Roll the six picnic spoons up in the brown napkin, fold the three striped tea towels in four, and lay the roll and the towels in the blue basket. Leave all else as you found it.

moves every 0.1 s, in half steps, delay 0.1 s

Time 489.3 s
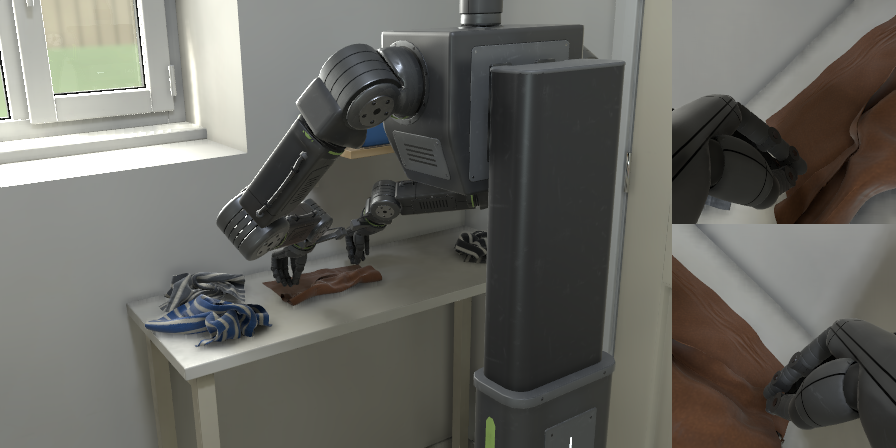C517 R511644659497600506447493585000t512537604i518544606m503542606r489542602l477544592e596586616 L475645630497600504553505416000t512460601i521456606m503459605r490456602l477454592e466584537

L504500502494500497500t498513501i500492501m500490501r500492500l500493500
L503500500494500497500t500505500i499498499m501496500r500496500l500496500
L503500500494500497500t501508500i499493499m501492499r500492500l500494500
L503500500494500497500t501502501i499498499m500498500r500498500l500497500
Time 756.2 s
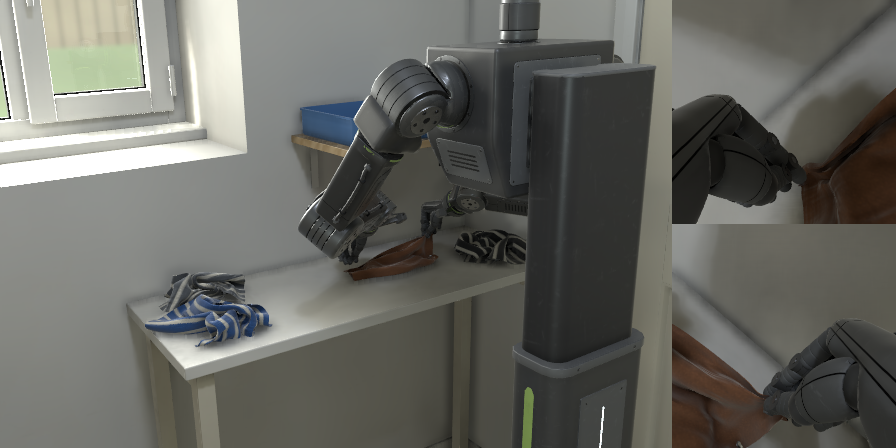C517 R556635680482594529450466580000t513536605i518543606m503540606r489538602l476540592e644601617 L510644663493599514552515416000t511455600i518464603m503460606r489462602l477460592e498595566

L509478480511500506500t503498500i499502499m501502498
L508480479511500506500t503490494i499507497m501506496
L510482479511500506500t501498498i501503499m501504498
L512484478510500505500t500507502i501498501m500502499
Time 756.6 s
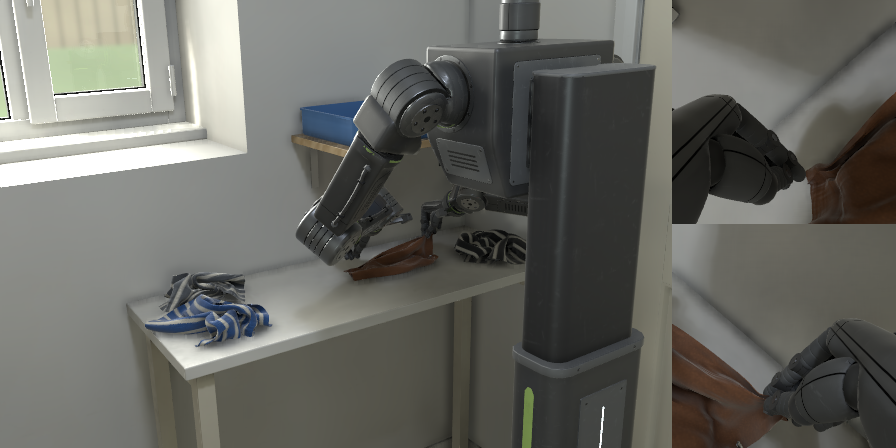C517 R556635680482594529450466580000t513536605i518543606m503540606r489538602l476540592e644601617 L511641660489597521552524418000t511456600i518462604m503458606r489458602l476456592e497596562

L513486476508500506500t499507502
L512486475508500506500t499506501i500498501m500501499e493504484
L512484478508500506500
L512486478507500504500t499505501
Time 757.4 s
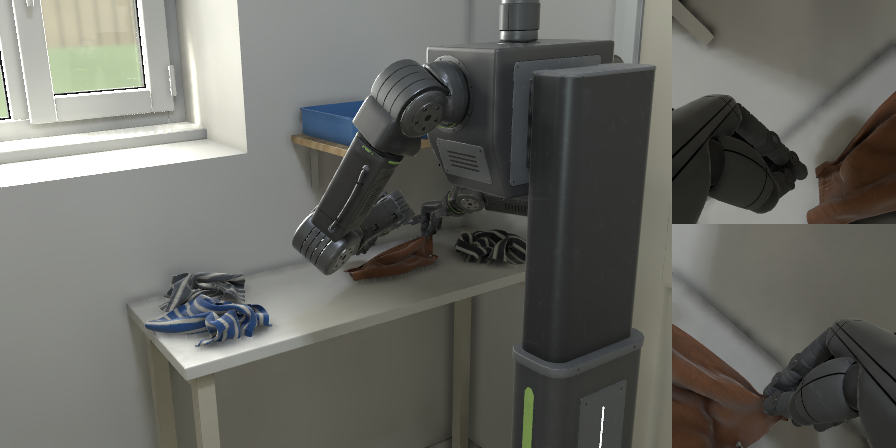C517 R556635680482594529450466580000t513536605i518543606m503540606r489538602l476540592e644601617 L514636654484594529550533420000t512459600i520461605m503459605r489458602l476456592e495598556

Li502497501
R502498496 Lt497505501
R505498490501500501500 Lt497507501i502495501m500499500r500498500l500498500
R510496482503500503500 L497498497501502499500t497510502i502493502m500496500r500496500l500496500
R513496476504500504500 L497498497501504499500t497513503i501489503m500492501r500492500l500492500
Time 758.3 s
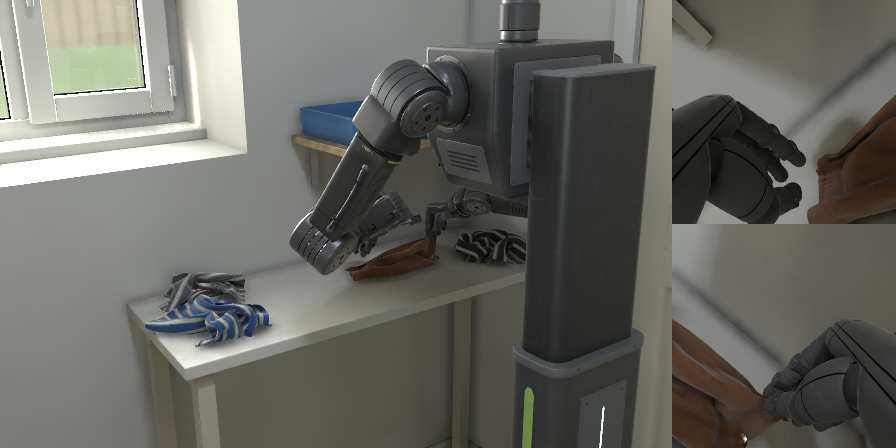C517 R558634676480593532451463579000t513536605i518543606m503540606r489538602l476540592e648601613 L514636654486594529548533419010t509473602i521449608m503451605r489450602l477449592e494598555

R513498473 L497496497500504497500r500497500l500496500
R513500473504500504500 L499496496500504497500t501503501i499497499m500496500r500496500l500496500
R512502475504500504500 L499498496500504497500t501502501i498498499
R512504475 L496498496499504499500t501503501i498497499m500497500r500497500l500497500
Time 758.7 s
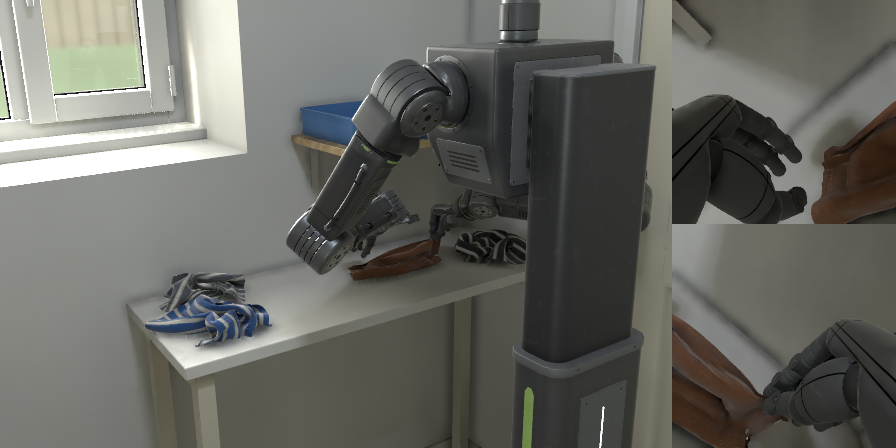C517 R561634672479592534452460578000t513536605i518543606m503540606r489538602l476540592e651601609 L514636654487595529547532418019t511476603i520445606m503446605r489445602l477443592e493597555

R512508475504500502500 L496498496499504499500t501503501m500497500r500497500l500497500
R512508475504500502500 L497498497499506499500i499498500
R512510475506500503500 L497498497t501502501i499498500m500498500r500498500l500498500
R512510475506500503500 L497496497497504497500
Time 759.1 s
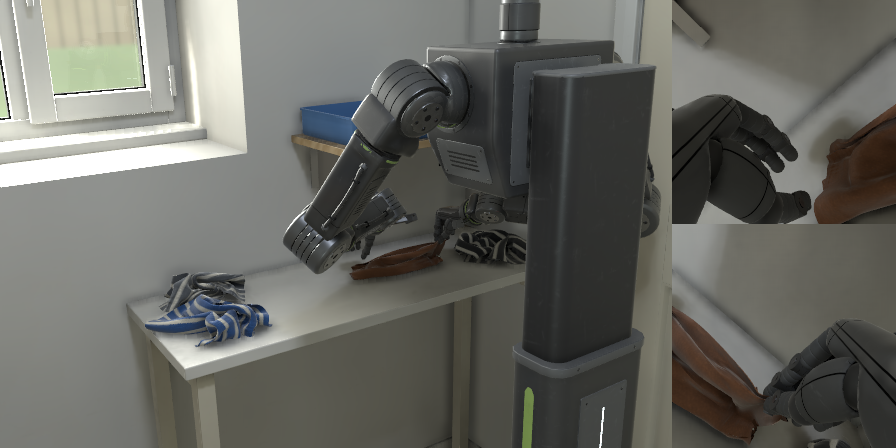C517 R563635668477590536452457577000t513536605i518543606m503540606r489538602l476540592e653602604 L513636653489595529545531416025t512480604i518442606m503442605r489441602l477440592e491597554

R513510476506500503500 L497496497497504497500t501501500i500498500m500498500r500498500l500498500
R513510476 L497496497497504497500
R513512476504500502500 L497498497499504499500t500501500
R512514478504500502500 L496498496499504499500
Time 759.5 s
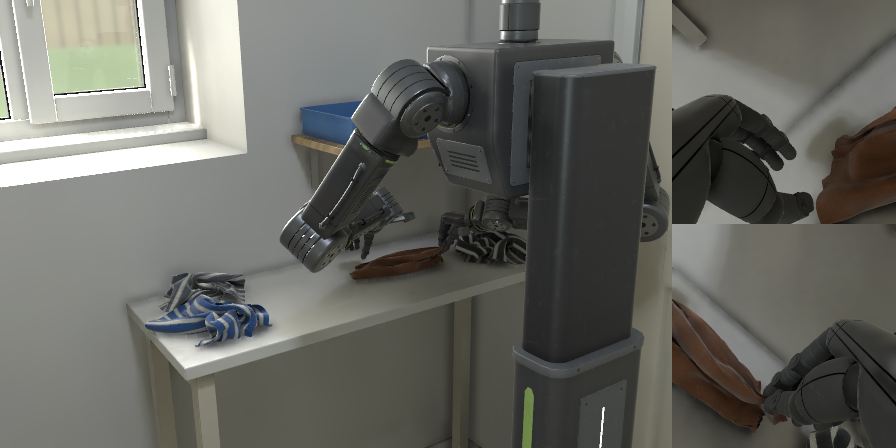C517 R565637664476589539453454576000t513536605i518544606m503540606r489538602l476540592e655602598 L513635653491596528543529414028t513481604i518440606m503440605r489439602l477438592e490596554

R510516479e508498476
R510518479503500503500 L497498497499504499500
R510518482
R510520482503500503500 L499498499
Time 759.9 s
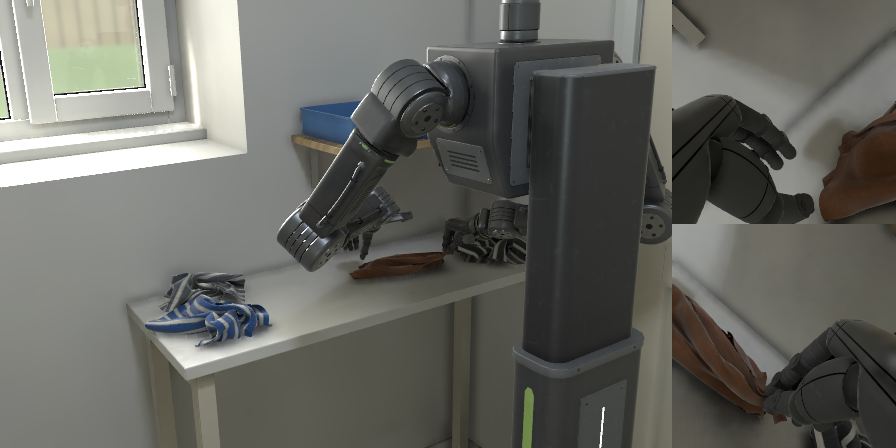C517 R567640661475588540453453575000t513536605i518544606m503540606r489538602l476540592e656602593 L512635653493596527542528413030t512482605i518440606m503440605r489439602l477438592e489595553

R510518482 L499498496500502500500
R510520482503500500500 L499498496499504499500
R509518483503500500500
R506512489 L499498499
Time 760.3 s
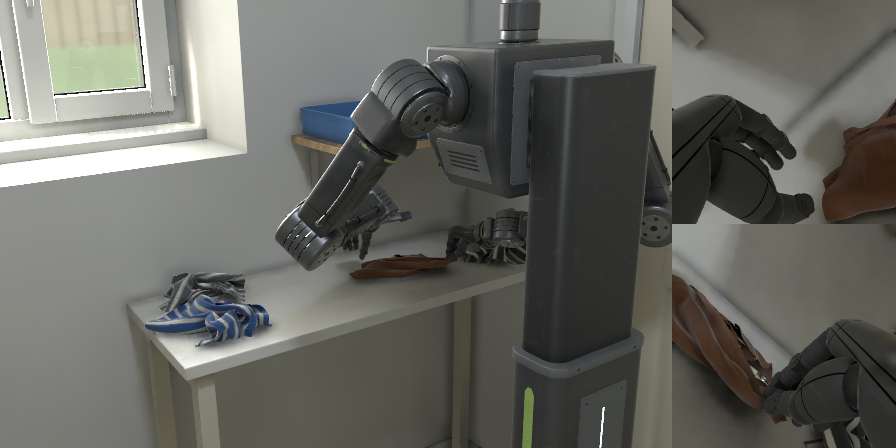C517 R568643658474587541454451574000t513536605i518544606m503540606r489538602l476540592e656602588 L512635652493596527540527412030t512482605i518440606m503440605r489439602l477438592e488595553

R503506494501500501500
hold
R501500499
hold
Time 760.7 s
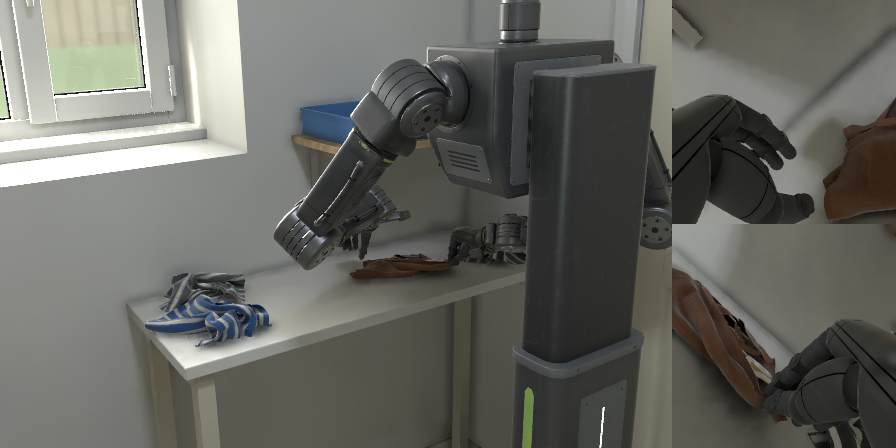C517 R569645657473587542454450574000t513536605i518544606m503540606r489538602l476540592e656602586 L512635652494596526539526412030t512482605i518440606m503440605r489439602l477438592e488594553

hold
hold
hold
hold
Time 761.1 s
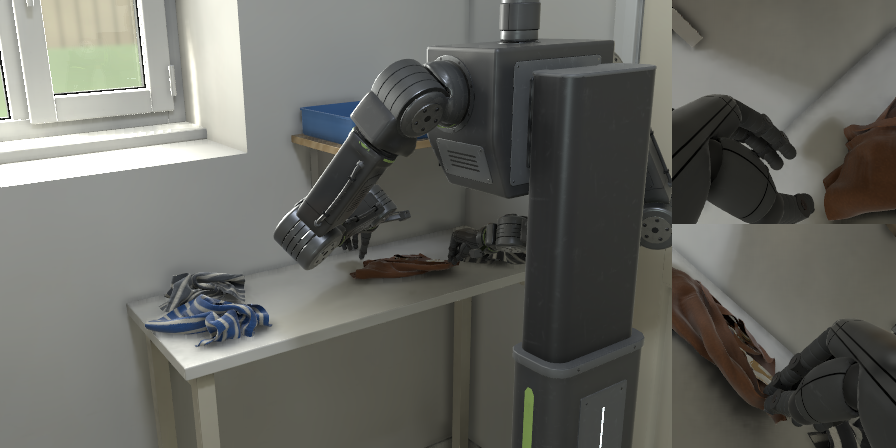C517 R569645657473587542454450574000t513536605i518544606m503540606r489538602l476540592e656602586 L512635652494596526539526412030t512482605i518440606m503440605r489439602l477438592e488594553

hold
hold
hold
hold
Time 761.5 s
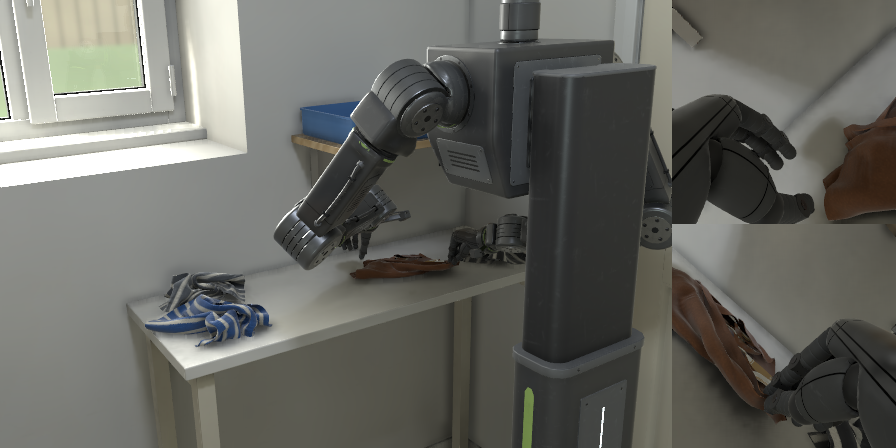C517 R569645657473587542454450574000t513536605i518544606m503540606r489538602l476540592e656602586 L512635652494596526539526412030t512482605i518440606m503440605r489439602l477438592e488594553

hold
hold
hold
hold
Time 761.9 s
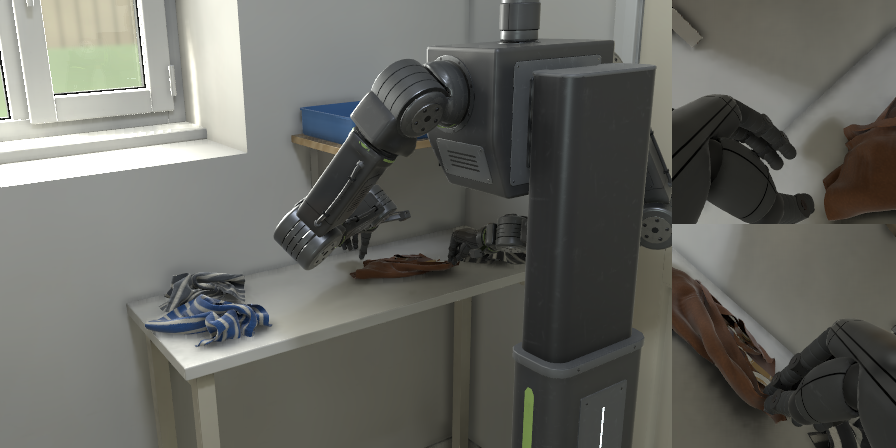C517 R569645657473587542454450574000t513536605i518544606m503540606r489538602l476540592e656602586 L512635652494596526539526412030t512482605i518440606m503440605r489439602l477438592e488594553

hold
L507500510497510500500
L511504523494518500500
L516506532492526500500
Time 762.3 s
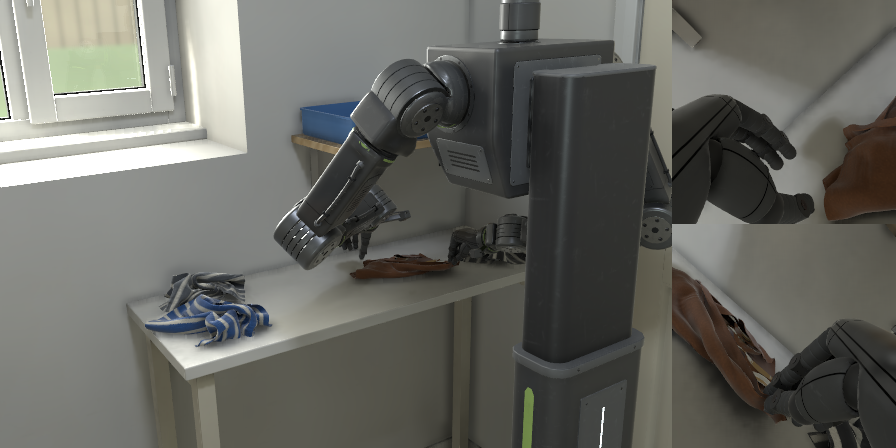C517 R569645657473587542454450574000t513536605i518544606m503540606r489538602l476540592e656602586 L512635653494596526538526411030t512482605i518440606m503440605r489439602l477438592e488594553

L517508536492528497500t500499500
L517506536492528497500
L517506536492528497500r500501500
L516508534490528498500
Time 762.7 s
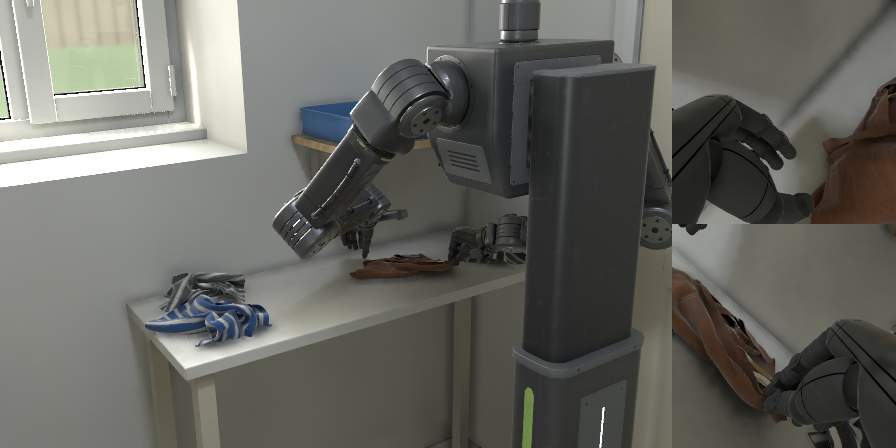C517 R569645657473587542454450574000t513536605i518544606m503540606r489538602l476540592e656602586 L515637659499598522524521405029t512481605i518440606m503440605r489439602l477438592e487591560

L517508536490528498500
L516510534490528498500
L516512534490526498500e503466552
L516516532489526500500
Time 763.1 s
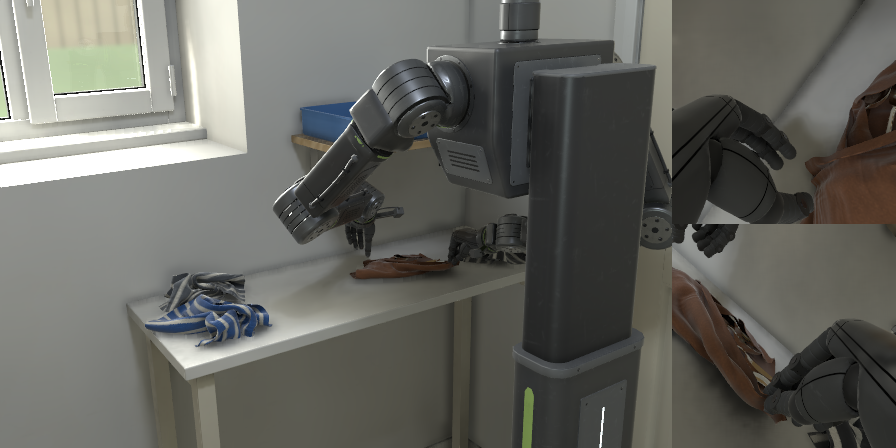C517 R569645657473587542454450574000t513536605i518544606m503540606r489538602l476540592e656602586 L518639665503599515508515401029t513481605i518440606m503440605r489440602l477438592e487587568

L515518530489524503500
L513520529487524504500
L512520527487522504500
L508514520491516503500
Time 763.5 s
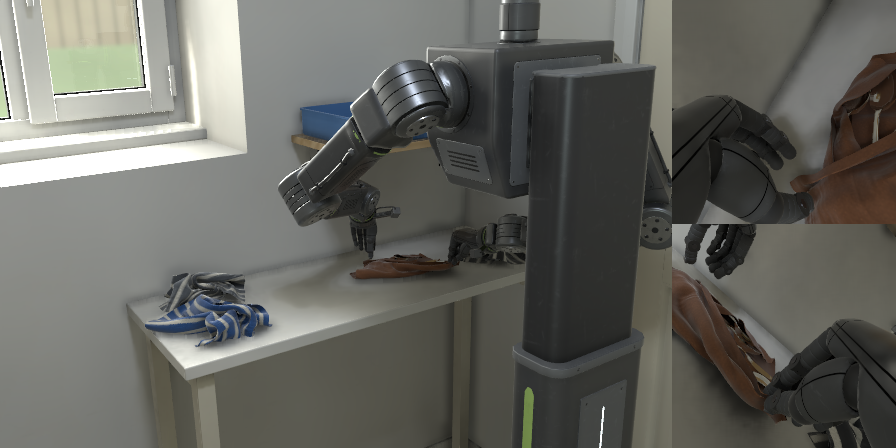C517 R569645657473587542454450574000t513536605i518544606m503540606r489538602l476540592e656602586 L520642671504600507493508401029t513481605i518440606m503440605r489440602l477438592e489581577

hold
hold
hold
hold
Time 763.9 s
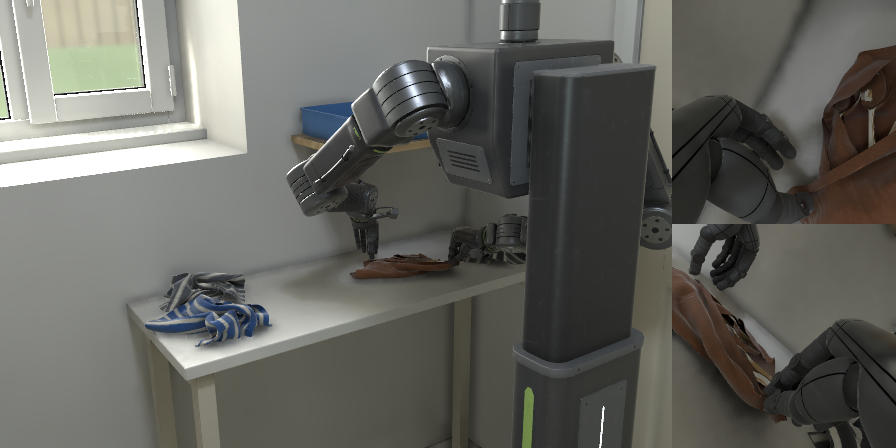C517 R569645657473587542454450574000t513536605i518544606m503540606r489538602l476540592e656602586 L521644673503600503486504401029t513481605i518440606m503440605r489440602l477438592e492579582

L500500497
L500506497497500500500
L500510497
L499512499497500500500
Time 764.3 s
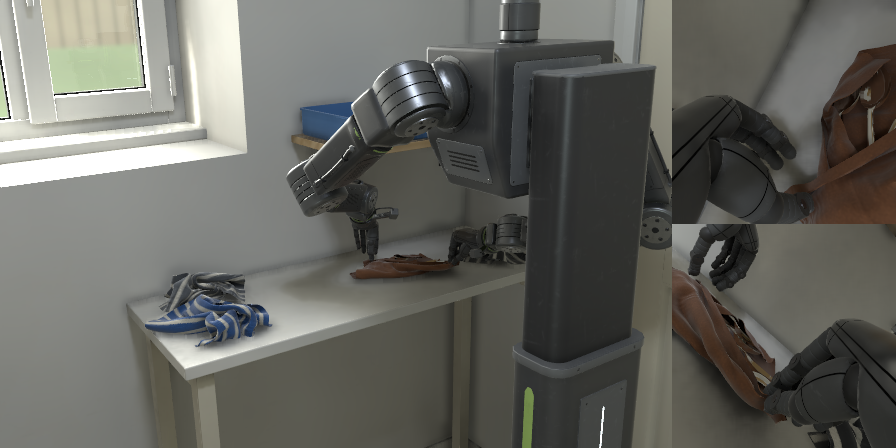C517 R569645657473587542454450574000t513536605i518544606m503540606r489538602l476540592e656602586 L521645673503600502486503401029t513481605i518440606m503440605r489440602l477438592e492579582

L499512499
L499512499497500500500
L500512497
L500512497497498500500
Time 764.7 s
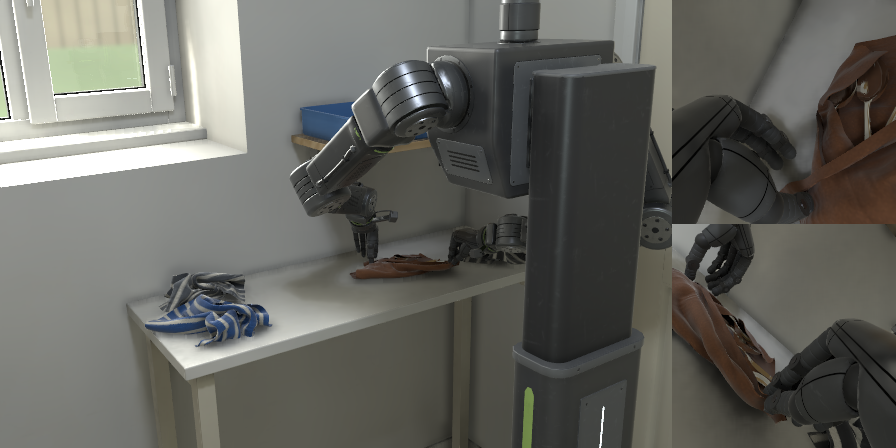C517 R569645657473587542454450574000t513536605i518544606m503540606r489538602l476540592e656602586 L521647673504600501486501401029t513481605i518440606m503440605r489440602l477438592e493579583

L500512497
L500510497497500500500
hold
hold
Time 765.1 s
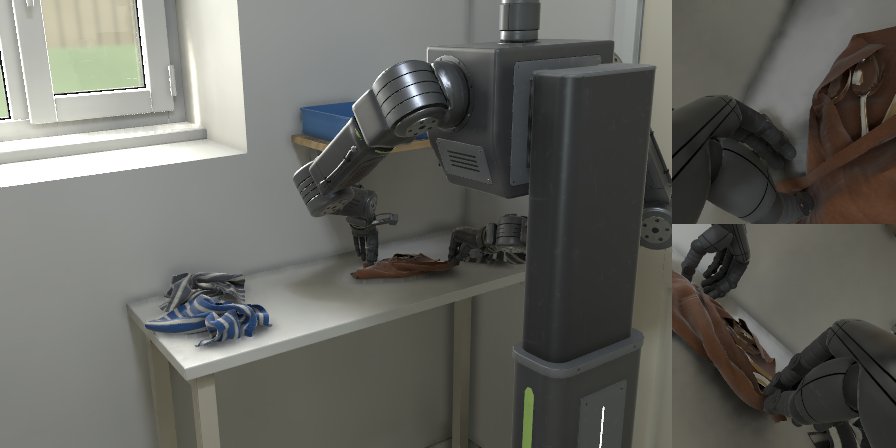C517 R569645657473587542454450574000t513536605i518544606m503540606r489538602l476540592e656602586 L521649673504600499486500401029t512481605i518440606m503440605r489440602l477438592e495580583

hold
hold
hold
hold
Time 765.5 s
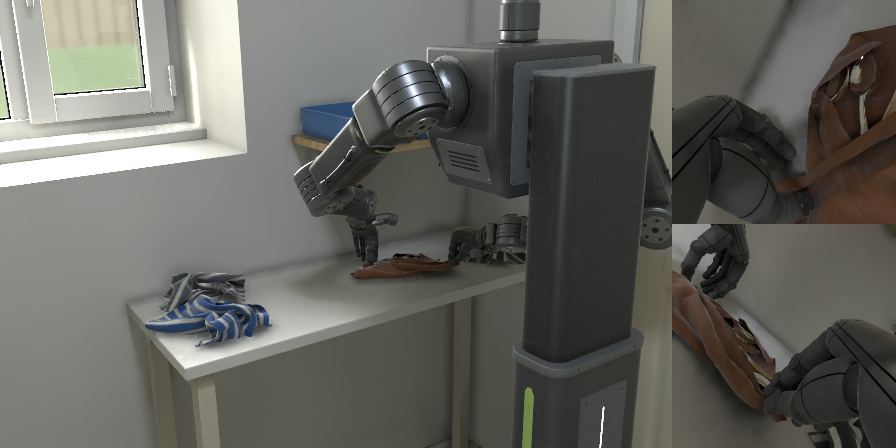C517 R569645657473587542454450574000t513536605i518544606m503540606r489538602l476540592e656602586 L521650673504600499486499401029t512481605i518440606m503440605r489440602l477438592e495580583

hold
hold
hold
hold
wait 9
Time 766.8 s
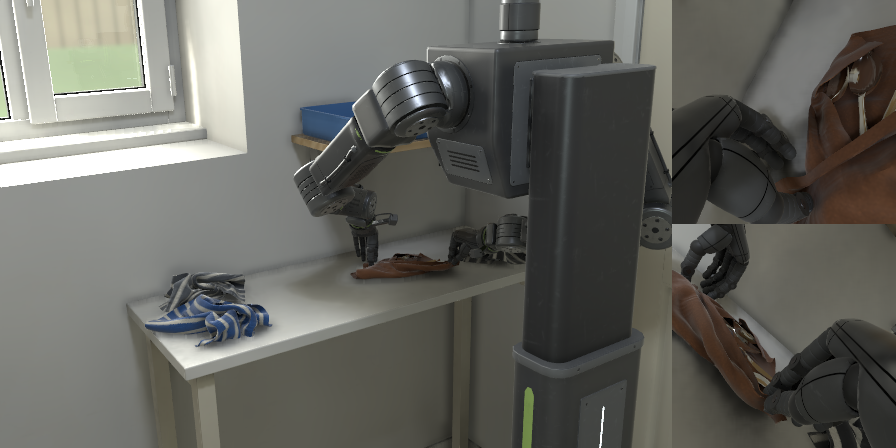C517 R569645657473587542454450574000t513536605i518544606m503540606r489538602l476540592e656602586 L521650673504600499486499401029t512481605i518440606m503440605r489440602l477438592e495580583

hold
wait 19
Lt500499500i500502500m500501500
L502498496r500505500l500505500
L500500494t501494499i500504499m500502499r500506500l500507500
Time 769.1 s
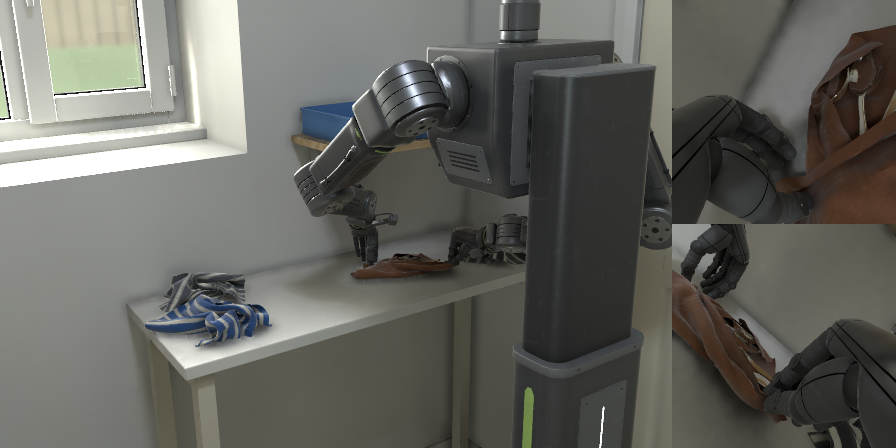C517 R569645657473587542454450574000t513537605i518544606m503540606r489538602l476540592e656602586 L521650673504600499486499401027t512481605i518441606m503440605r489440602l477438592e495580583

L500500492t500498500i500503500m500502500r500501500l500501500
L499500490t500496500i500505500m500505500r500504500l500503500
Lt500497500i500504500r500504500l500504500
Lt500496500i500505500m500505500l500505500
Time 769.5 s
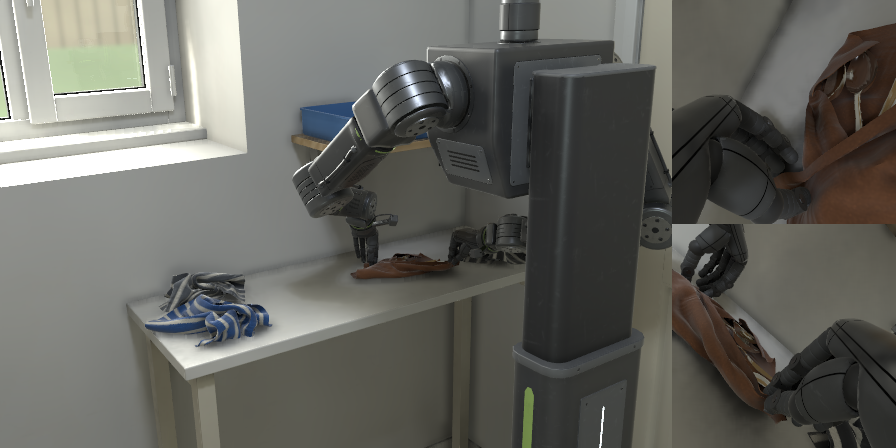C517 R569645657473587542454450574000t513537605i518544606m503540606r489538602l476540592e656602586 L521650672504600499486500401019t513476604i518445606m503444605r489445602l477443592e494580583

Lt500496500m500505500
Lt500495499i500503499m500502500r500504500l500505500
Lt501487496i499508498m500504499r500505500l500505500
Lt502481493i499511496m501505498r500505500l500505500
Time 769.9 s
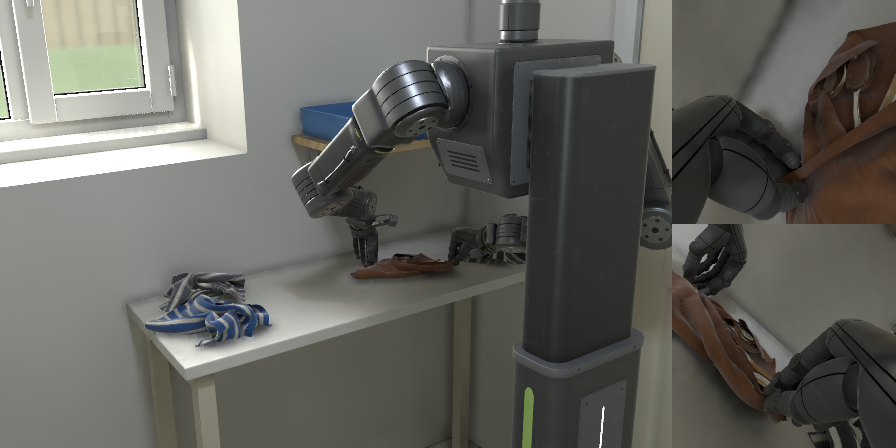C517 R569645657473587542454450574000t513537605i518544606m503540606r489538602l476540592e656602586 L521650672504600499486499401009t513471604i518450605m503448605r489450602l477449592e494580582

hold
Lt501488495i500508497m500504498r500503500l500502500
Lm500503499l500502500
Li500509497
Lt501489495m500503499r500501500
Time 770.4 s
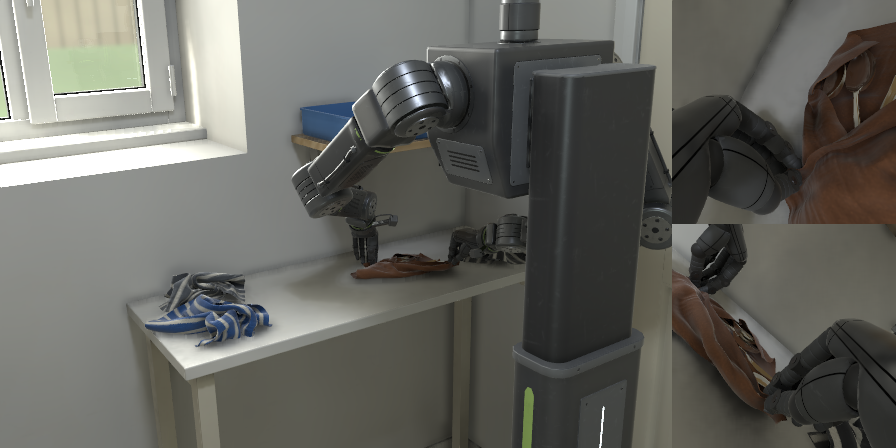C517 R569645657473587542454450574000t513537605i518544606m503540606r489538602l476540592e656602586 L521650672504600499486499401000t514463602i518453605m504453604r489455602l476453592e494580582

Lt501489495i499510496r500501500l501501500
Lt501489495
Lr500501500l500501500
hold
L500498497503498500500
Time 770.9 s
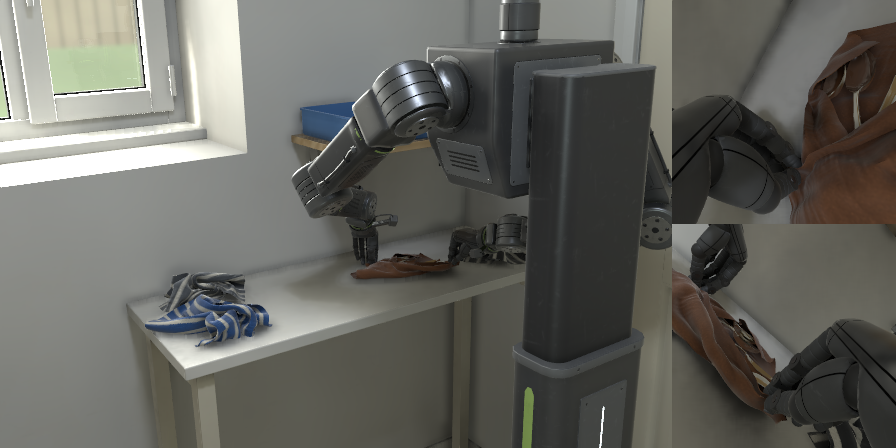C517 R569645657473587542454450574000t513537605i518544606m503540606r489538602l476540592e656602586 L521650672504600499486499401000t513462601i518453605m503455603r489457602l477455592e494580582

L500492492507496499500m500501500
L500484486513492499500
L501478480516490499500
L501476477518488499500t502489495i499511496m500501500e474516461
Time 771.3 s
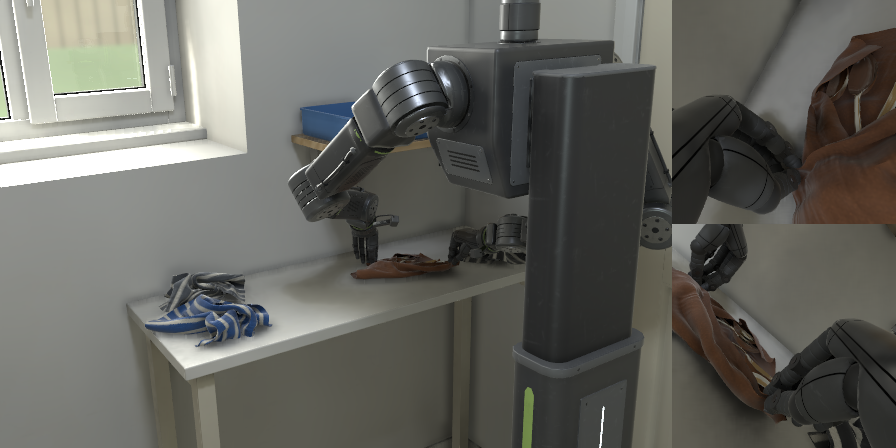C517 R569645657473587542454450574000t513537605i518544606m503540606r489538602l476540592e656602586 L521648671504600504489504401000t513462601i518453605m503455603r489457602l476455592e493581580

L501476477516488499500l500501500
L502478476516486499500r500501500
L502480476513486499500m500501500
L502482476511486500500t502488495i499511496
